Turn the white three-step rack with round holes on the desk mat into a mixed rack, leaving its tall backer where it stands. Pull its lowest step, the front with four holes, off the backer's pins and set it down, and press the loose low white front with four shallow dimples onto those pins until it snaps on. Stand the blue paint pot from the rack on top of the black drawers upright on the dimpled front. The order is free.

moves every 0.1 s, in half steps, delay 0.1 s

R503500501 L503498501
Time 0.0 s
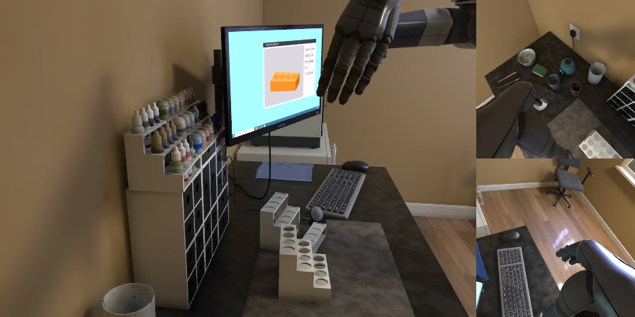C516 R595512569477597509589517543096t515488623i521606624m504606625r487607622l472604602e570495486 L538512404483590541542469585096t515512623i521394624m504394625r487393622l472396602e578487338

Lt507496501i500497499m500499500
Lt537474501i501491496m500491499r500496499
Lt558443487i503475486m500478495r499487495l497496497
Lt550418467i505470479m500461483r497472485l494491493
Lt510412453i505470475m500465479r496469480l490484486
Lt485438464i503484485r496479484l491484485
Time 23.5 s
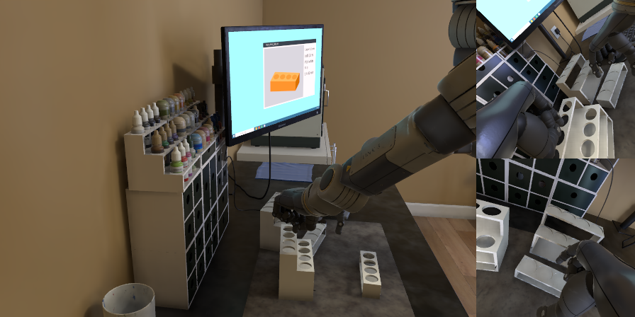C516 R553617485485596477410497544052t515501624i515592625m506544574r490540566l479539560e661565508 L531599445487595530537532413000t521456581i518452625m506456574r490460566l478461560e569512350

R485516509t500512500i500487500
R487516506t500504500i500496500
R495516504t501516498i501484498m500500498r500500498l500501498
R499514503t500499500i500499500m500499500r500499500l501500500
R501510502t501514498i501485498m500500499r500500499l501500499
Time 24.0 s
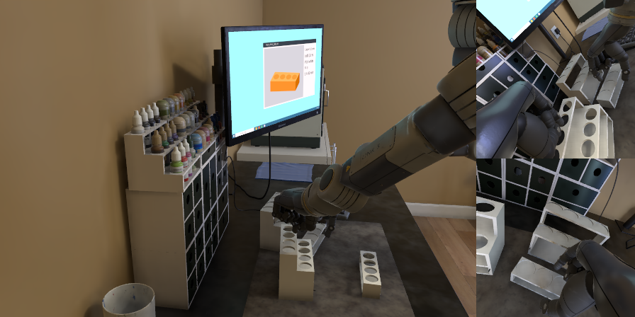C516 R550621487486596477410497543030t515515624i515577625m506544574r490540566l478539559e658566506 L531599445487595530537532413000t521456581i518452625m506456574r490460566l478461560e569512350

R503506501t500495501i499507501m500500501r500500501l500500501
R502504499
Ri499510501l500500501
Ri500503500
Ri500499500
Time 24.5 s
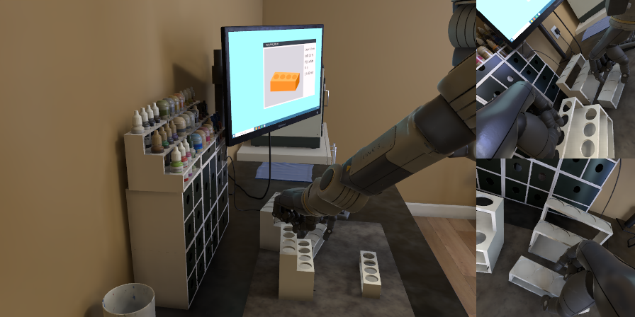C516 R550623487486596477410497544030t515516625i515579626m506544574r490540566l478539559e658566505 L531599445487595530537532413000t521456581i518452625m506456574r490460566l478461560e569512350

Rt500506500i500495500
R503498501i500489500
Ri500494500
Rt500505500i500494500
Rt500501500
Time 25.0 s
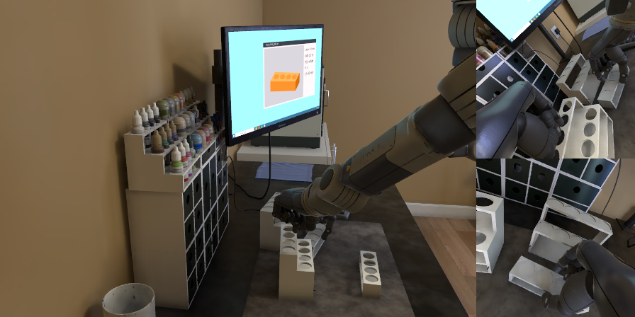C516 R550623487485596477410497544021t515522625i515571626m506544574r490540566l479539560e658566505 L531599445487595530537532413000t521456581i518452625m506456574r490460566l478461560e569512350

Rt500506499i501492499m500500499r500500499l500500499
Rt501511498i502487497m500500497r500500497l501500497
Rt501513497i502486496
R503498501t501512497i502488497m500500497r500500497l501501497
R510486498500498500500t500513497i501487497m500500497r500500497l501500497
R517476494500494500500t501515497i501486497m500500497
R521476479500490500500i501485496m500500497r500500497l500500498
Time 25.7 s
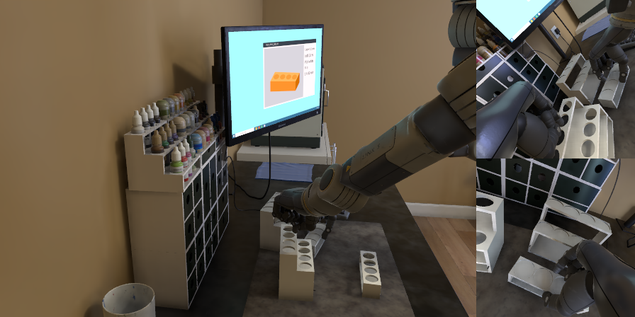C516 R551622487486596477410497543018t515523624i516568625m506544570r490540562l479540556e659566506 L531599445487595530537532413000t521456581i518452625m506456574r490460566l478461560e569512350

R524480460500488500500m500500497r500500497l500500498
R521486440500486500500t501512497i502487497m500500497l500500498
R517492428500484500500t501510498i502490498m500500497r500501498l500501498
R509496421498482501500t501509498i502491498m500500497
R503500417498484501500i501492498m500501498
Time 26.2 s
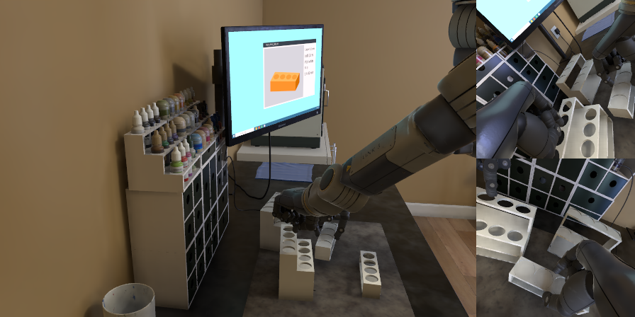C516 R556617474489596476405497532019t515522624i515568626m507544565r490540558l479540552e660566509 L531599445487595530537532413000t521456581i518452625m506456574r490460566l478461560e569512350

R496502416500484500500r499501499l500501499
R494502417500484500500t501510498i501490498
R493502424500484500500t501513497i502488497r500501499
R496504434500486500500t501514497i502486497r500502499l500501500
R497512451500490500500
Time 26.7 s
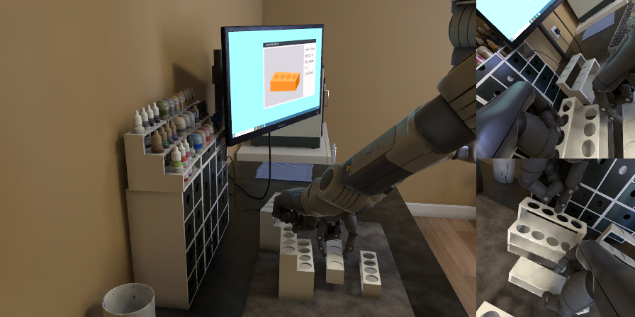C516 R555618451492596474401497517019t515523624i515569625m507545563r490541557l478541551e651567504 L531599445487595530537532413000t521456581i518452625m506456574r490460566l478461560e569512350

R499520465498492501500
R501522482t501512498i502487497
R502518495t501511498i502488497
R503510501500500500500t501510498i501489497
Rt501510498i501490498
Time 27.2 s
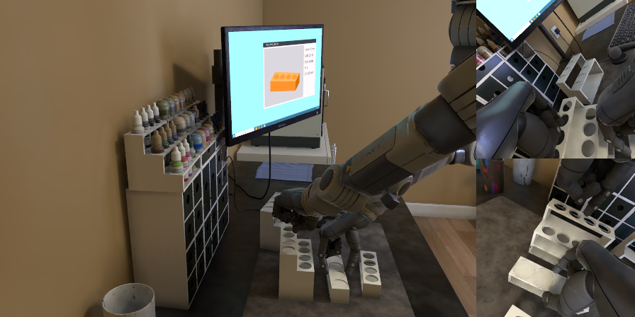C516 R554623443494596473401497511019t515523624i515568626m507545563r490543556l478542551e647568501 L531599445487595530537533413000t521456581i518452625m506456574r490460566l478461560e569512350

hold
Rt501511498i502489498
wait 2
R501502502500502500500
Rt501509499i501490498
Ri500491498
Ri500492498
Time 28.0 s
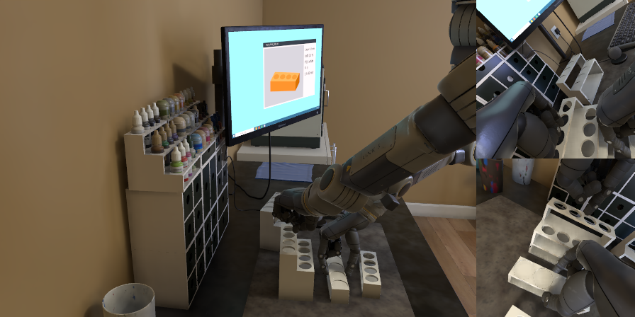C516 R554623443494596473401497511020t515522625i515568626m507545563r490543556l478542551e647568501 L531599445487595530537533413000t521456581i518452625m506456574r490460566l478461560e569512350

Rt501509498
Rt501506499i501495499
Rt500502500i500498500
Rt500499500i500501500
Rt500498500i500502500
Rt500497500i500503500
Rt500496500i500504500
Rt500498500i500505500m500499503r500499502l500499501
Rt500501500i500503500m500500506r500500504l501498505
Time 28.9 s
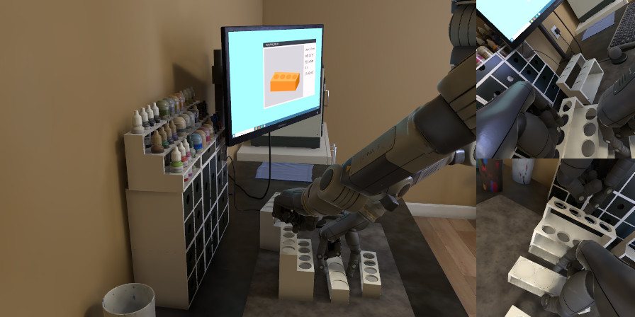C516 R554624443494596473401497511026t515517625i515573626m507545563r490543556l478542551e647568501 L531599445487595530537533413000t521456581i518452625m506456574r490460566l478461560e569512350

R503498503502500504500m500498507r500499504l500499503
R505496502505502515500m500500506r500497504l501498504
R511492499510504531500m500500505r500498504l501498503
R517488499514504540500r500498504
R522486496516502543500r500500502l500500502
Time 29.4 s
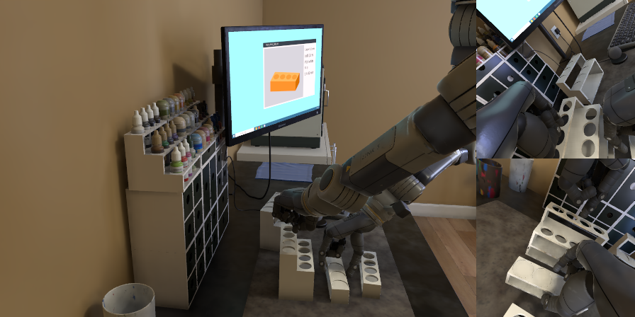C516 R555622443478595479403480512025t515519625i515575626m507544573r490540563l479539557e649568503 L531599445487595530537533413000t521456581i518452625m506456574r490460566l478461560e569512350

R522488496514502544500m500500501r500500502
R520488495511502539500l500500501
R512492497506502523500r500500502l500500501
R504496498
R500498500501500502500
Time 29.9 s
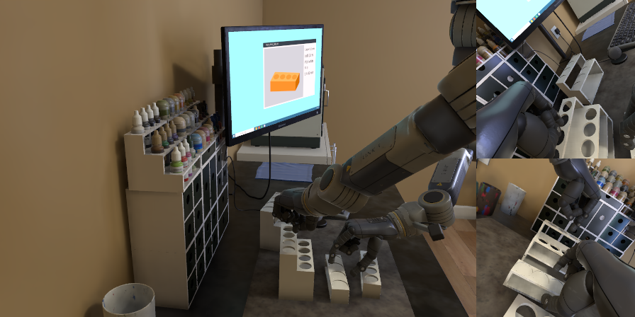C516 R558619442450586489414451510025t515519625i515575626m507544574r490540566l478539559e651567507 L531599445487595530537533413000t521456581i518452625m506456574r490460566l478461560e569512350

hold
hold
R505500502t500505500i500494500 L501508502
R507502501t500513500i501487500 L502520504
R509504500t500513500i501486500 L503524503
R509504500t500505499i501494499 L504524500
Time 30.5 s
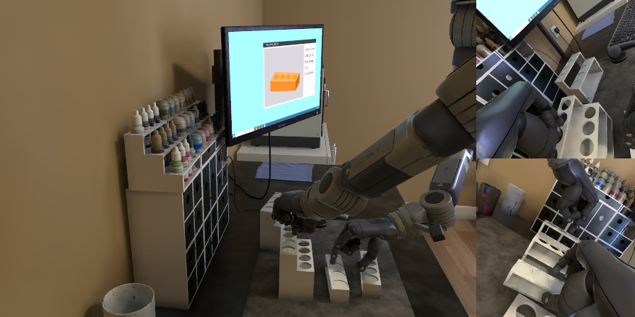C516 R558619442449586489414450510017t515524625i515569626m507544574r490540566l478539559e651567507 L531601445487595530537532413000t521456581i518452625m506456574r490460566l478461560e569513351

Rt501517495i502482494m500500498r500501498l501501499 L508524498
R500500500t500504499i500494499m499500500r500501500l501500500 L511532499
R496500502t501514496i502486496m500500498r500501498l500500499 L509534500
Rt502519492i503482491m500500497r500500497l500500497
Rt499494502i499508502m500500501r500500501l500500501 Li500501500
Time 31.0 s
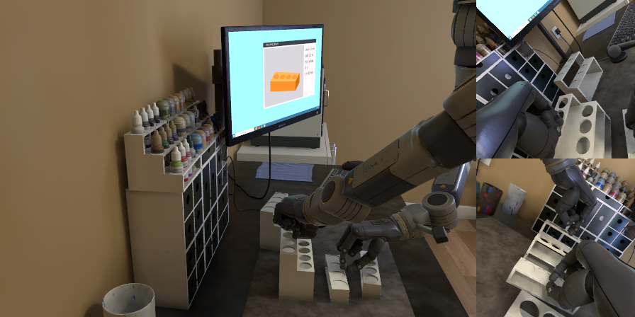C516 R559620441449585489414450510000t516539622i517552623m506544573r490541565l479539559e651567507 L531603445486594532537535414000t521456581i517451625m506456574r490460566l478461560e570516351

Rr500500502
R499498503l500500502
Rr500500501
hold
R494500501
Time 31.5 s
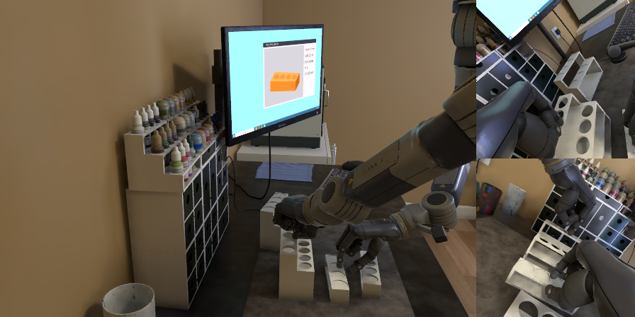C516 R559620442449585489414450510003t515533624i516560625m506544574r490541566l479539559e651567507 L531603445486594532537535414000t521456581i517452625m506456574r490460566l478461560e570516351

R489500501
R486500502
R485500505
R481502507 Li500499500
R479502507
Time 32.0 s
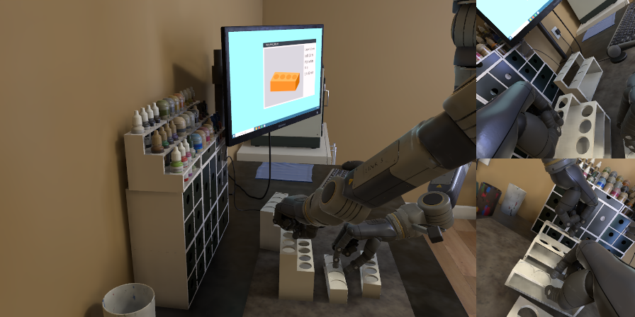C516 R557620442449585489414450510004t515533624i516560625m506544574r490540566l478539559e650567506 L531603445486594532537535414000t521456581i517452625m506456574r490460566l478461560e570516351

R480502505t500501500
R484500503
R490500502
hold
Li499498501
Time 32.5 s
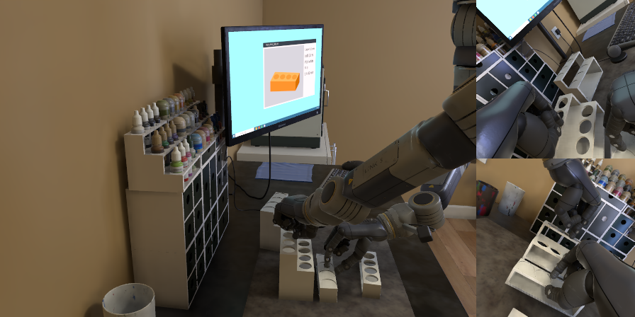C516 R552620442449586489414450510003t515533625i516560625m506544574r490540566l478539559e649568504 L531603445486594532537535414000t521456581i517452624m506456574r490460566l478461560e570516351

hold
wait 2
R498500505
R496502506
hold
Li500500499
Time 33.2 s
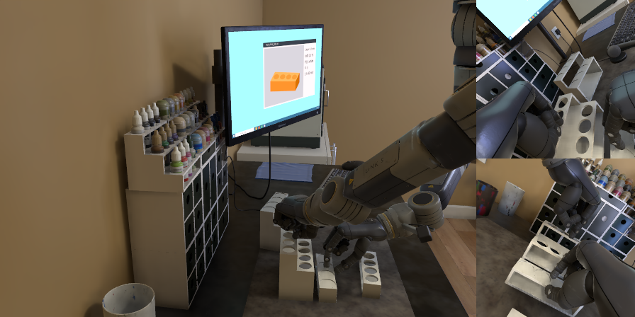C516 R552620443449586489414450510003t515533625i516560625m506544574r490540566l478539559e649568504 L531603445486594532537535414000t521456581i517451625m506456574r490460566l478461560e570516351

hold
Li500499500
R498500501
R495500503
R493500503
R492502502
R494502501t500500499
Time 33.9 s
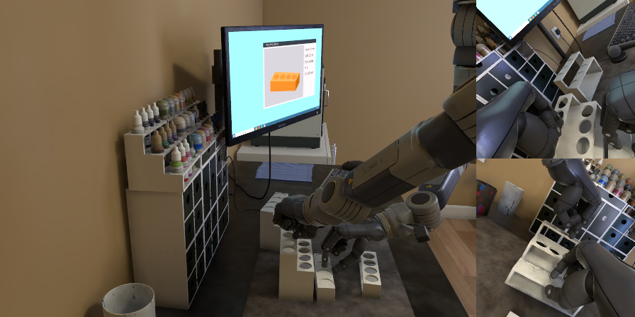C516 R551620443449586489414450510003t515533625i516560625m506544574r490540566l478539559e649568504 L531603445486594532537535414000t521456581i517452624m506456574r490460566l478461560e570516351

R495500503 Li499497501
R495500503
R495500503 Li499496501
R495502504 Li500498500
R496500506t500500501 Li500498500
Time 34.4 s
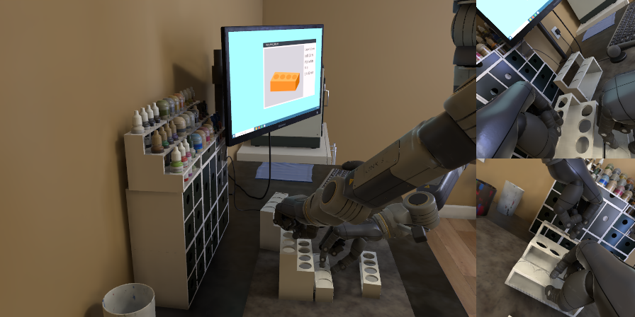C516 R550620443449586489414450510004t515532624i516560625m506544574r490540566l478539559e648568503 L531603445486594532537535414000t521456581i517451625m506456574r490460566l478461560e570516351

R497500508 Li499497501
R497502508t500502500 Li499496501
R499502507t500502500
hold
Rt500502500 Li500497500
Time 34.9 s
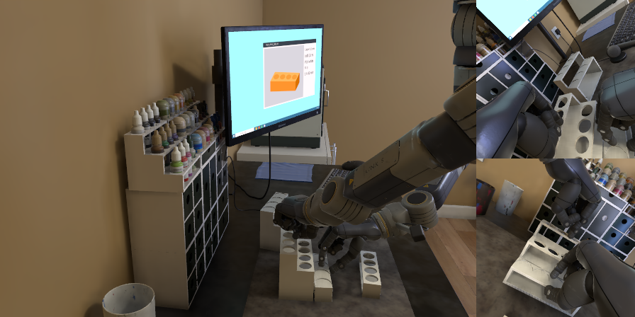C516 R550620444449586489414450510004t516533625i516560625m506544574r490540566l478539559e649568504 L531603445486594532537535414000t521456581i517451625m506456574r490460566l478461560e570516351

hold
Rt499502499
R496500502 Li499496501
R490500502 Li499495501
R486498504 Li499495501
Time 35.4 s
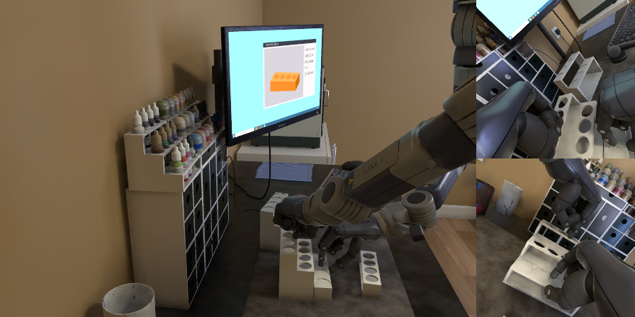C516 R549620444449586489414450510004t515533624i516560625m506544574r490540566l478539559e649568504 L531603445486594532537535414000t521456581i517451625m506456574r490460566l478461560e570516351

R486496504 Li499495501
R483496506t499505499 Li499495501
R481498507t500507499 Li499495501
R479498507t500510498 Li499495501
R477498506t500513497 Li499495501
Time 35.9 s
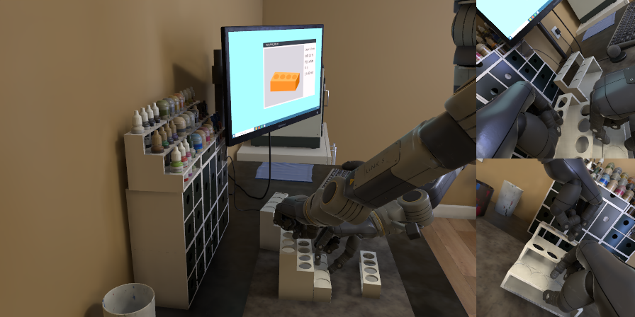C516 R547620444450586489414451509012t514525626i516560625m506544574r490540566l478539559e648568503 L531603445486594532537535414000t521456581i517450625m506456574r490460566l478461560e570516351

R478500506t500516497
Rt501520496
Rt501522495i499501500
Rt501524495
R484500508t501526494
R484500508t502528493
R494500507t501518494i499511500
R513498505499500503500t501511495i499517500
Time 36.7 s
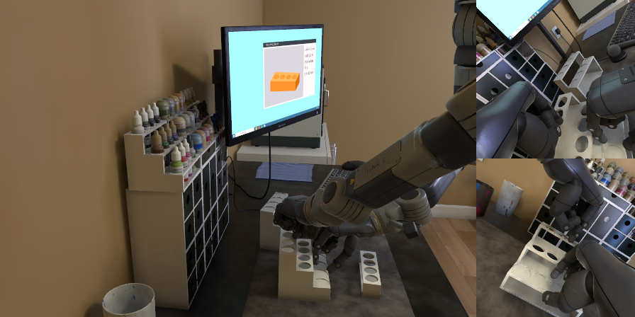C516 R547619444451586489413451509013t515524626i516560625m506544574r490540566l478539559e648568502 L531603444486594532537535414000t521456581i517449625m506456574r490460566l478461560e570517351

R530484508500498500500t501507495
R549464515501496497500t500497498i500508500
R554446530500494496500t499486503e542488558 L506526504i499494501
R549434548500494496500t499485504 L503516503i499493501
R539440566500494496500t500488503i500499500 L500502504495498498500
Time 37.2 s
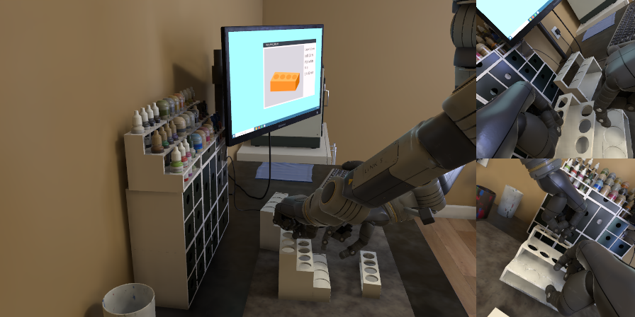C516 R556612448452587488412453507015t515530622i515577625m506544574r490540566l478539559e655566511 L531603445486594532537535414000t521456581i517450625m506456574r490460566l478461560e570516351

R532458582500496496500t500494501 L498482505497492499500
R531472591500496496500 L500462504498482501500i499493501
R535476594501496497500e557452562 L505450502498470501500i500499500
R535478594501494497500t500499500e551446562 L509446500500462500500i500502499
R533482595500494496500e546442560 L509446500500460500500i500503499
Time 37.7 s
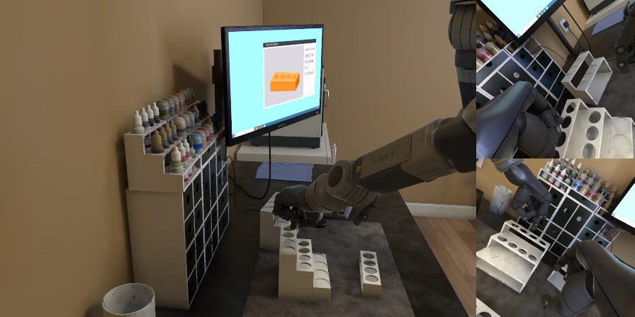C516 R566600470457589486410456503027t515518624i515576625m506544574r490540566l478539559e671556528 L531596446483595528549532419000t521456581i517449625m506456574r490460566l478461560e578522345

R529482597500496496500e541436560 L507446501500460500500i500499500
R529482597501496497500e536430558 L505448502498460501500i500498501
R529482597503496497500e534424555 L505450502498460501500i500498501
R530482594500496496500e533422547 L507448501500460500500
R528484584500496496500 L509450500500464500500i499500500
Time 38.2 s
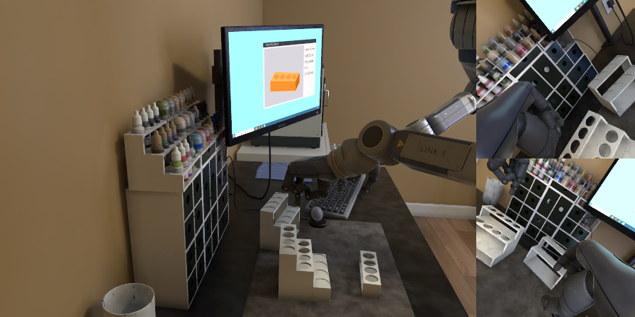C516 R575595497461591485408460498027t515517624i515576625m506544574r490540566l478539559e683537545 L532581445474595520576532443000t521456581i517452625m506456574r490460566l478461560e601547350

R524486570 L509456500498466501500i500501500e507536552
R516490548502498499500 L506470499498474501500
R507498521 L504488500
R503500503
hold
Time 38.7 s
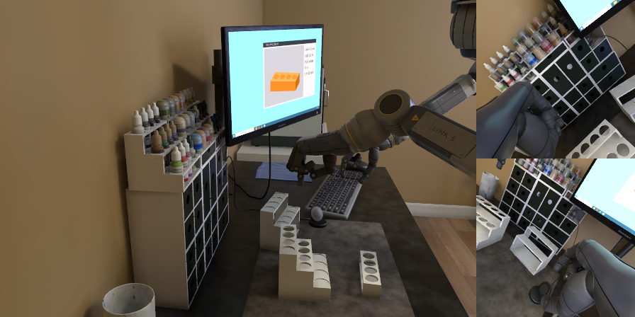C516 R580592513464592484407463495027t515517624i515576625m506544574r490540566l478539559e688524551 L533571445470595512588533465000t521456581i517453624m506456574r490460566l478461560e604556361

hold
hold
hold
R503500497 L504500498
R505500496
hold
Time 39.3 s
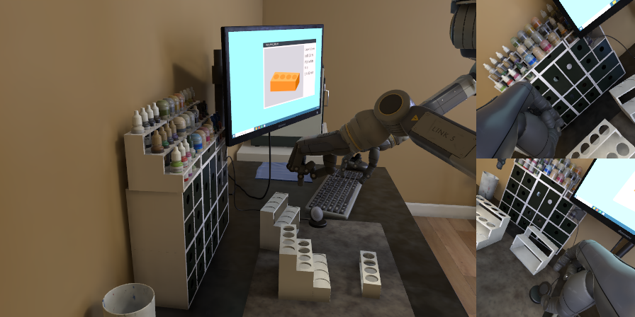C516 R580592513464592484407463495027t515517624i515576625m506544574r490540566l478539559e689524550 L533571445470595512588533464000t521456581i517453624m506456574r490460566l478461560e604556361

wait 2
Li500498501
Lt499501512i498486503
Lt497515535i497467504
Lt495542542i498456501l501500500
Lt495553529i499458498
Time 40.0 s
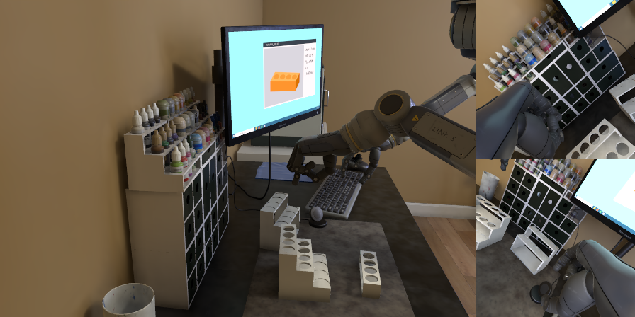C516 R580592513464592484407463495027t515517624i515576625m506544574r490540566l478539559e689524550 L533571445470595512588533464002t519461605i515433629m506456574r490460566l478461560e604556361

Lt497538510i500471496
Lt499519498i500482495
Lt500508498
Li500496499
hold
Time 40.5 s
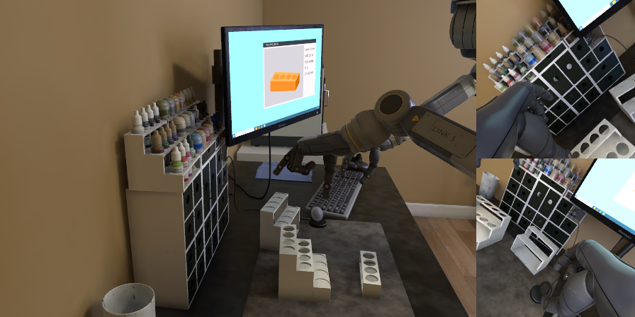C516 R580592513464592484407463495027t515517624i515576625m506544574r490540566l478539559e689524550 L533571445470595512588533464070t515511623i515395623m506456574r490460566l478461560e604556361

Lt500498501i500502501
L492486502506492499500t500486501i500512502
L477466506514478498500
L461448511521468497500t500487501i500512501e463512553
L452436516524460495500i500511500e437496554
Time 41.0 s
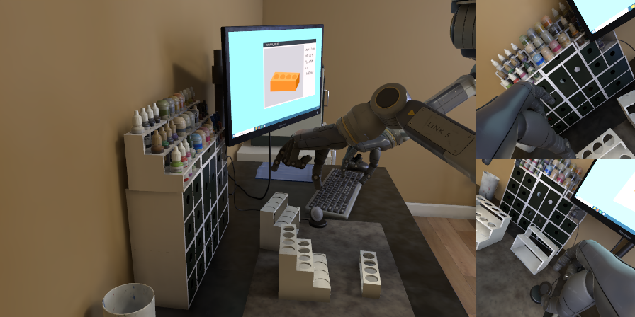C516 R580592512464592485407463495027t515517624i515576625m506544574r490540566l478539559e689524550 L530567446470594516591533477055t515501624i515405625m506456574r490460566l478461560e603557365

L448428515527454496500i500511500e420482555
L446426516528454498500t500499498i500510500e416470557
L447426518528454498500t500493499i500511500e417462558
L448426517529454495500t500491500i500510500e422454560
L445434519527454496500t500490500i500505500e430452563
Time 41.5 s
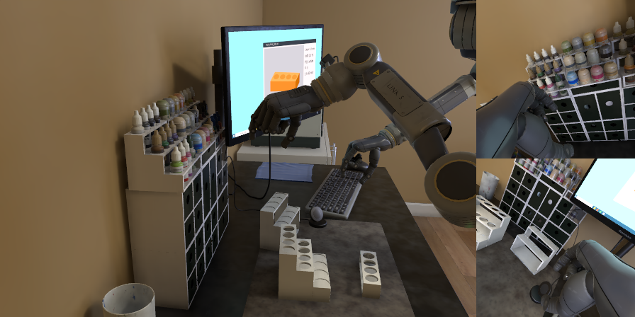C516 R580592513464592484407463495027t515517624i515576625m506544574r490540566l478539559e689524550 L514547452465590525592529526037t515492625i515422626m506456574r490460566l478461560e582552380

L436446519525456497500t500490500i500504500e440452565
L423466518518458501500t500501500e449450561
L410488520507462501500t500491498i501514497m500500499r500500498l501500498
L409504518501472502500t500497500i500501500m500500501r500499500l501500500
L418514514501482502500t500495500m500500501r500500501
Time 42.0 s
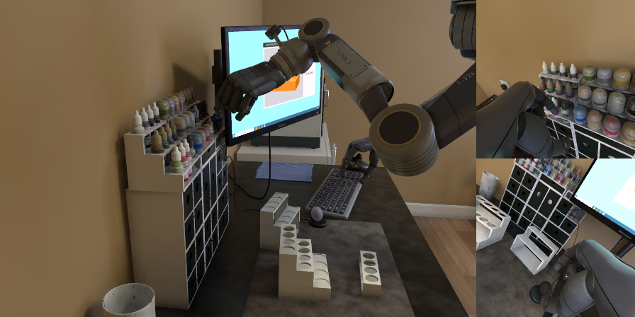C516 R580592513464592484407462495027t515517624i515576625m506544574r490540566l478539559e689524550 L492537458456587524575520563021t515481624i516433624m506457573r490460565l479461559e566538398

L435518508501490502500m500500501r500500501l500500501
L454516501
L475510498
L492504497498500501500
hold
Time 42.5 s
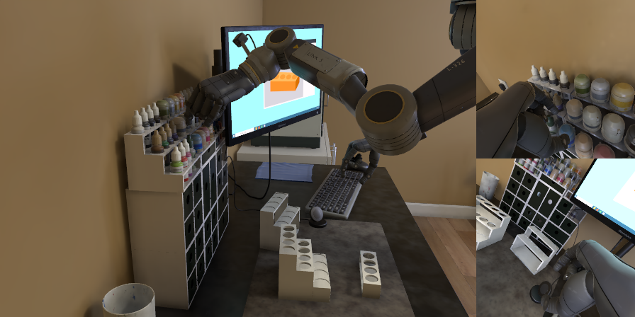C516 R580592513464592484407462495027t515517624i515576625m506544574r490540566l478539559e689524550 L479541460455587521570520568022t515479625i515428626m506457575r490460566l479461560e562531406

hold
L501500497
hold
L501502497
L502508499
L503516501
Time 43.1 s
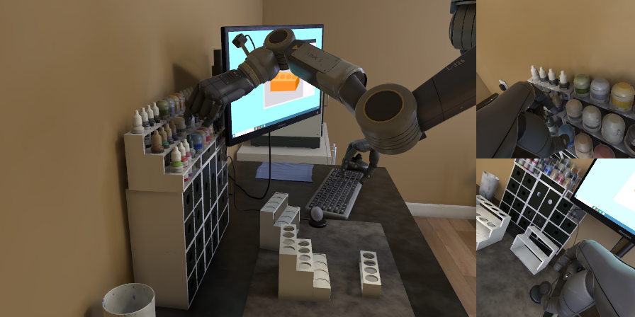C516 R580592513464592484407463495027t515517624i515576625m506544574r490540566l478539559e689524550 L478541460454587521570521568022t515479625i515428626m506457575r490460566l479461560e562531406

L502522504
L501522502
L503522501e502504495
L502522499
L501520497
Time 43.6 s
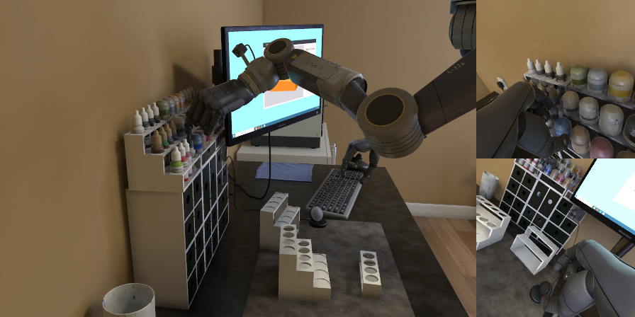C516 R580592513464592484407463495027t515517624i515576625m506544574r490540566l478539559e689524550 L478547461454587521570521568022t515479625i515428626m506457575r490460566l479461560e563533406

L499518498
L498514501
L500512500
hold
hold
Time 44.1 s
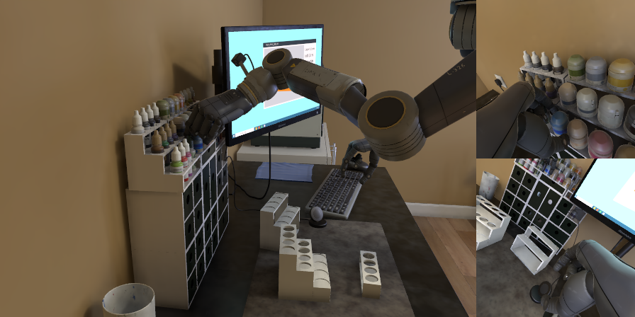C516 R580592513464592484407462495027t515517624i515576625m506544574r490540566l478539559e689524550 L478552462454587521570521568022t515479625i515428626m506457575r490460566l479461560e564534407

hold
hold
L501498497
L500498496
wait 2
L503498497t500498500i500502500
Lt500494500i500506500
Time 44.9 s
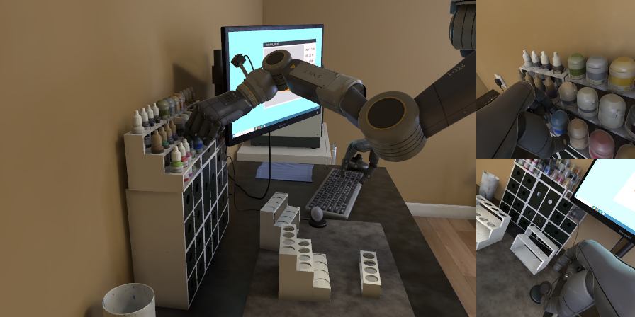C516 R580592513464592484407462495027t515517624i515576625m506544574r490540566l478539559e689524550 L478552461454587521570521568022t515479625i515428626m506457575r490460566l479461560e564534406

hold
Lt500495500i500507500
Lt500495500i500501500
Lt500496499i500506498m500500499l500500499
Lt500492498i501511497m500500497r500500497l500500498
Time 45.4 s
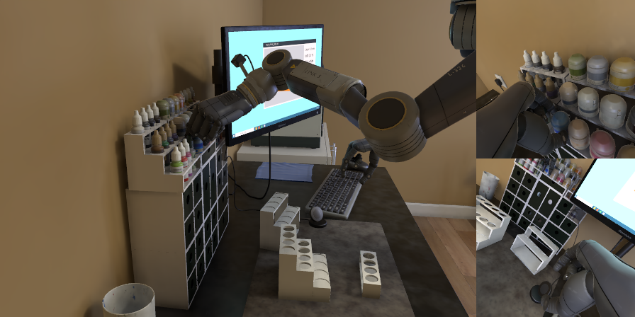C516 R580592513464592484407462495027t515517624i515576625m506544574r490540566l478539559e689524550 L478552461454587521570521568014t515473625i515431626m506457574r490460566l479461560e564534406

Lt501488496i502516495l501500497
Lt501487496i502514496m500500497r500500497
L505490497t501486496i502514496m500500497r500500497l501499497
L509478496m500500497r500500497
L523466494m500500497r500500497l500500498
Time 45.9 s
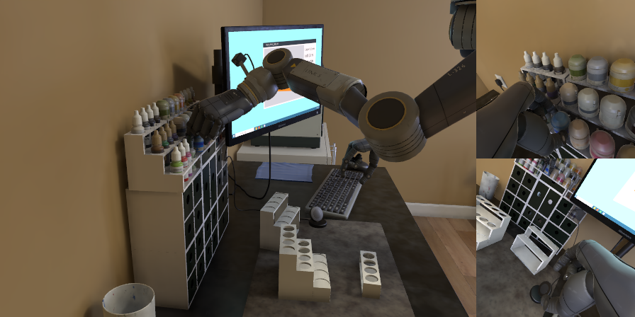C516 R580592513464592484407463495027t515517624i515576625m506544574r490540566l478539559e689524550 L478551461454587521570521568013t515473624i515434625m506456570r490460562l479460556e564534406

L540460490t501485496i502514496m500500497r500500497l500500498
L560466487500496500500m500500497l500500498
L579478485500490500500m500500497r500499497l500499498
L596494484500486500500m500500497l500499498e520526491
L604506482500482500500e523530494
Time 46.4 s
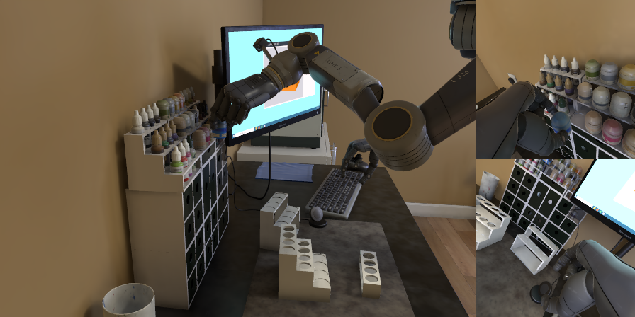C516 R580592513464592484407463495027t515517624i515576625m506544574r490540566l478539559e689524550 L494543458453586519567521571013t515473624i515434625m506456565r490460558l479460553e566537404

L607518479500480500500m500499498r499499499l500499499e530536499
L605528480500480500500e540542506
R501498497 L598542479500480500500e575566523
L592556475499480498500r500498499e610582533
L587568468499478498500e618574522
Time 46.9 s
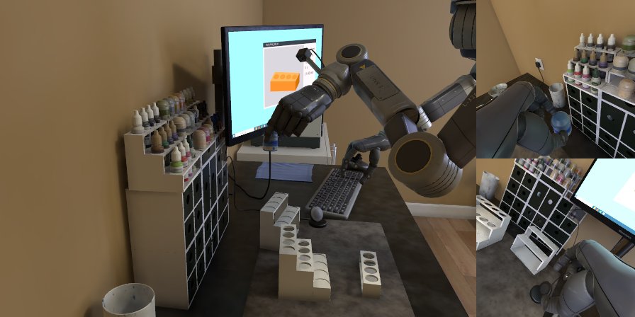C516 R580592512464592484407463495027t515517624i515576625m506544574r490540566l478539559e689524550 L521551453450586511553520582013t515473624i515434625m506455563r490458557l478459551e578550405

L581574467498478501500e608556505
L577576466498480501500e599542494
L576574469500480500500e592532488
L574576470500480500500e584522485
L571578472500480500500e574516483
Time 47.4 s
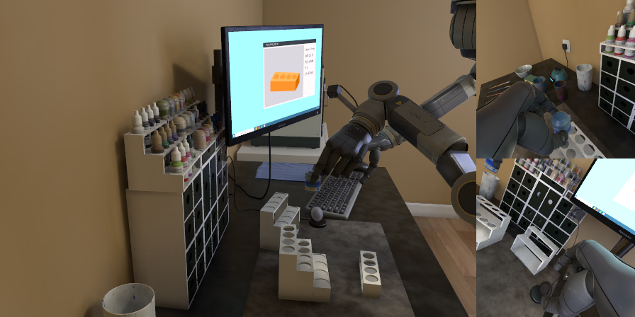C516 R580592512464592484407463495027t515517624i515576625m506544574r490540566l478539559e689524550 L543571444449586501536520591013t515473624i515434625m506455563r490457556l478459551e608565405

L555584477500482500500e557510480
L534596482500488500500
L510600489499494498500
L491596495
L484584499
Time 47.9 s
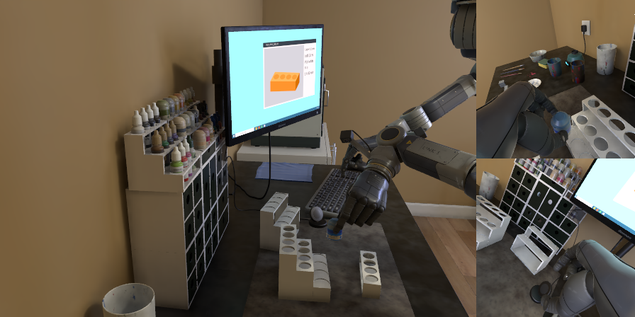C516 R580592513464592484407462495027t515517624i515576625m506544574r490540566l478539559e689524550 L552597439450586494525521594013t515473624i515434625m506455563r490457556l478459551e621567400

L483570501
L487554500
L491538500
L496522500
L499508498
